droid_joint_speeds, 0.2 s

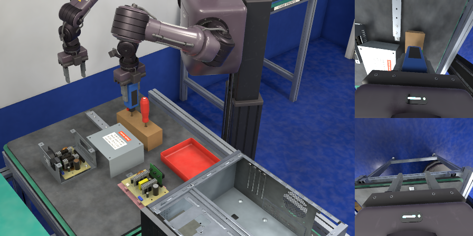R joints 105 30 -126 84 -62 15 23, 549 -206 102, 0 0 -100, -87 -50 0, 61. L joints 118 18 -117 126 -61 12 138, 335 44 164, 0 1 -100, -83 -55 0, 42. Torso joints 750. Base. Camera 392 1515 1183, -12 -78 -61, -99 14 2

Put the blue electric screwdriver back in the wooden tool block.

[0.00, 0.00, 0.00, 0.00, 0.00, 0.00, 0.00, 0.45, -0.01, 0.00, 0.00, -0.01, 0.00, 0.01, -0.01, 0.40, 0.000, 0.000, 0.000, 0.00]
